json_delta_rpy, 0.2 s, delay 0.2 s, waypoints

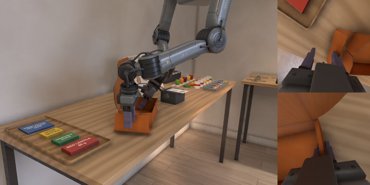R 292 -62 23, 41 -24 -88, -44 -90 4, 15. L 429 264 71, -4 -8 -100, -42 -90 9, 54. Base. Camera 611 1085 402, -25 -94 -24, -97 25 2

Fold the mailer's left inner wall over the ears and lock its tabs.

{"right": {"position": {"x": 0.8, "y": -4.2, "z": -7.1}, "rotation": {"roll": -1.2, "pitch": -0.9, "yaw": 0.1}, "grip": 0.10}, "left": {"position": {"x": -17.5, "y": -37.6, "z": 19.3}, "rotation": {"roll": -6.0, "pitch": 2.8, "yaw": -0.1}}, "base": {"forward": -0.2, "left": 0.1, "turn_left": 0.0}}
